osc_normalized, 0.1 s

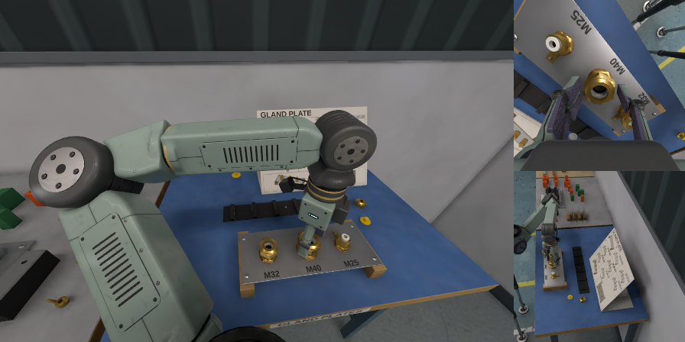R 453 -160 971, 0 0 -100, -74 68 -1, 59. Base. Camera 243 -11 1324, 81 -11 -58, -13 -99 0

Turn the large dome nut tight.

[0.001, 0.000, 0.005, 0.000, 0.001, -0.099, 0.29, 0.000, 0.000, 0.000]
